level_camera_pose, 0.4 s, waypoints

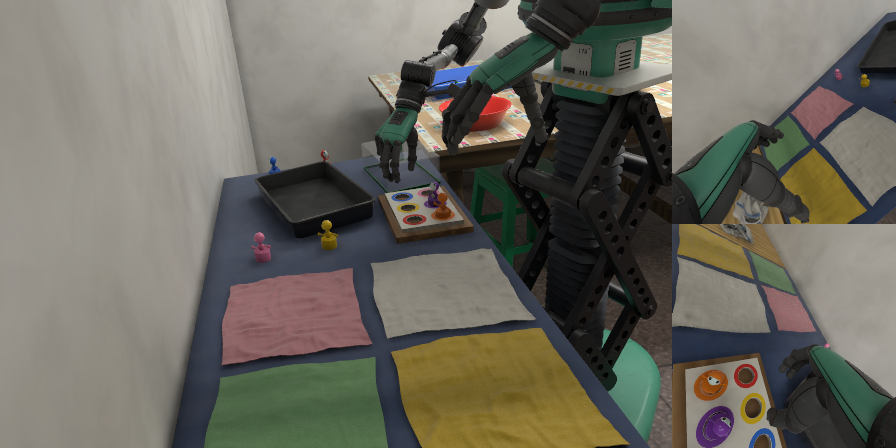R 97 482 1209, 0 100 1, -64 1 -77, 53, tips 15 13 124, 24 81 125, 6 81 125, -10 40 66, -21 39 59. L 186 258 734, 0 100 1, 100 0 -6, 96, tips 15 12 123, 21 -106 124, 4 -106 125, -13 -107 122, -28 -104 102. Base. Camera 608, -5 44 90, 99 11 0
R524620552500600501436501423053t500500500i500500500m500500500r500500500l500500500 L547565433500600501600500494096t500500500i500500500m500500500r500500500l500500500 B500500500

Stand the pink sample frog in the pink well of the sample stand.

R486621541500600500449500414053
